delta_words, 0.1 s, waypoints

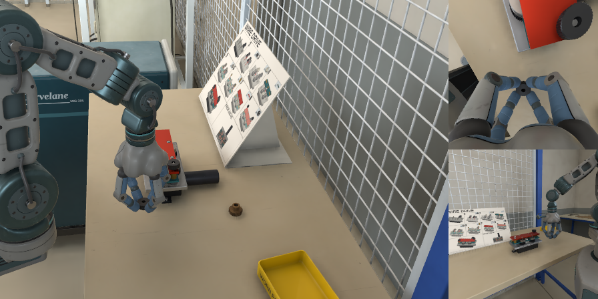R -139 700 855, 0 100 0, 66 0 -75, 23, tips 0 -21 156, 21 0 157, 0 22 157, -21 0 157. Base. Camera 773, 3 54 84, 100 -6 0

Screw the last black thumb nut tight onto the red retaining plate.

R left 2 up 45 away 43 ccw 14 close 14t500513494i480500489m500480490r521500489 B500500500
